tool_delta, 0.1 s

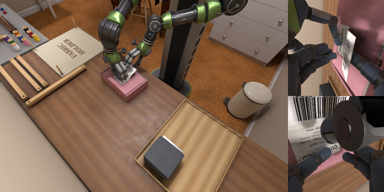R -110 597 489, 32 84 -43, 64 -53 -55, 16, tips 0 -16 145, 12 17 147, -12 17 146. L -71 572 549, -65 41 -64, 28 91 30, 30, tips 0 27 145, 12 -21 147, -12 -21 147. Base. Camera 690, 1 84 54, 100 -1 0

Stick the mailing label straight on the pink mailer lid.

R502494506500500500523t500477505i500500500m500500501 L500494500500500500497t500497500i500500500m500500500 B500500500
